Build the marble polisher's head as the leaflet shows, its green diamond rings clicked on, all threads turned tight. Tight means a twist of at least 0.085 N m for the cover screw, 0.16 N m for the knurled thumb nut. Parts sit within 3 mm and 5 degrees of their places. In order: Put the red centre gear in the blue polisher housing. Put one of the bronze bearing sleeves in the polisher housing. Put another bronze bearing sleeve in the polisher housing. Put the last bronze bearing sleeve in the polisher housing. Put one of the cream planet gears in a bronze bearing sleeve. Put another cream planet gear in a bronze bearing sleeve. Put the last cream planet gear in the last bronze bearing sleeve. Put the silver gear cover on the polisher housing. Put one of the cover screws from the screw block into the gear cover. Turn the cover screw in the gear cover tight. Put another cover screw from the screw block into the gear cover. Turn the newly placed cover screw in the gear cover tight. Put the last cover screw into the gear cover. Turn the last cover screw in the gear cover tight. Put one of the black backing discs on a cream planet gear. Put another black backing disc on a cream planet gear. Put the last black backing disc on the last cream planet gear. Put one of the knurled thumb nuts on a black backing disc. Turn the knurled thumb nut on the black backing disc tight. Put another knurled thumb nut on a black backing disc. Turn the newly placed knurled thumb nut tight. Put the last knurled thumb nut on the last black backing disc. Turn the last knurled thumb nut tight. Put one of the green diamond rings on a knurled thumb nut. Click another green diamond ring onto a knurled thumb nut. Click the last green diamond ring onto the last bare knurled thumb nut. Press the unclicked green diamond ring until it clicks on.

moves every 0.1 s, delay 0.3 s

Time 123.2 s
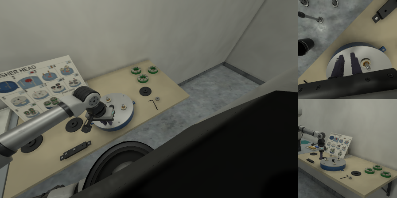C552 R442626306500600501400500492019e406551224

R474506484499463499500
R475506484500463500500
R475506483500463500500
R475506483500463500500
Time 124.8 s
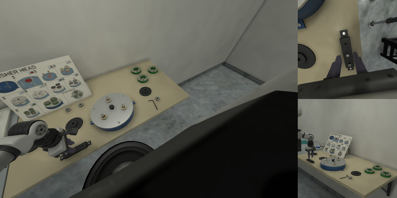C552 R400638279500600500560500420032e420550195

hold
hold
R500506500
R500512501
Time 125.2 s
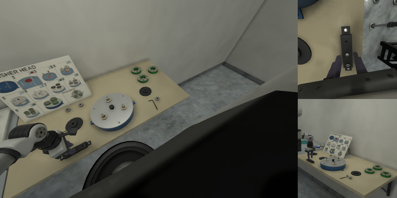C552 R399640278500600500566500425032e419551195

R500512501
R501509501
hold
R500501500
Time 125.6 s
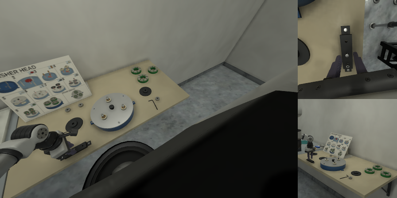C552 R399642278500600499566500425032e419552195

hold
R500500500500500500468
R500500500
hold
hold
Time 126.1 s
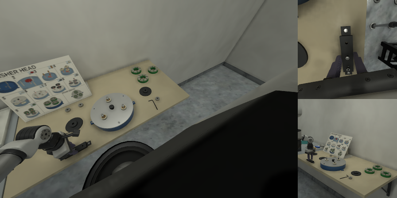C552 R399645278500600500566500425032e418554196

hold
hold
hold
hold
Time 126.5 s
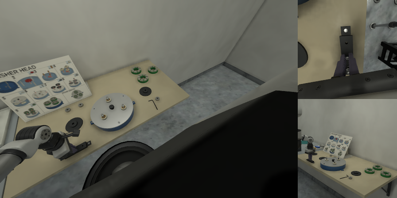C552 R399645278500600500566500425009e418554196

R500491500
R500482501500498500500
R501479509500487500500
R503483519500475500500
R504487525500467500500
R505490528500463500500
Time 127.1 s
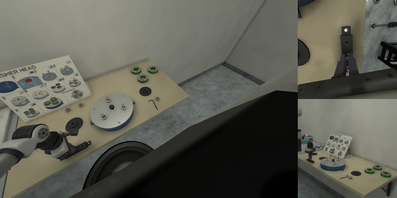C552 R399641278500600500567500426008e419552196

R505491529500462500500
R504492528500461500500e486509522
R505493528501461500500e487512519
R505494528501461500500e489503523
